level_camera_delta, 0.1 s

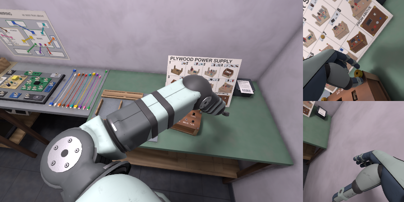R 520 216 -184, 0 100 0, 69 0 73, 81, tips 13 -10 103, 18 89 104, 3 90 105, -11 90 102. L 284 670 459, 0 100 0, -18 0 -98, 10, tips 8 -24 105, 19 -54 106, 5 -38 59, -9 -35 51. Base. Head 43 52. Camera 765, 0 79 62, 100 0 0

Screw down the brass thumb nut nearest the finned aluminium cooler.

R500500500 L500500500500500500498t507497499i494504499m500500500r500500499 B500500500
